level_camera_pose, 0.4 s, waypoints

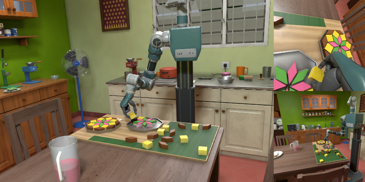R -65 470 1390, 33 94 11, -89 34 -29, 19, tips 15 22 124, 16 69 125, 6 43 70, -10 40 63, -21 40 57. Base. Camera 1302, -1 22 97, 100 6 0
R484618597533594511411534471019t500500500i500500500m500500500r500500500l500500500 B500500500

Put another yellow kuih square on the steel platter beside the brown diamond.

R484619598533594509411534470016t500502500i500498500l501500500
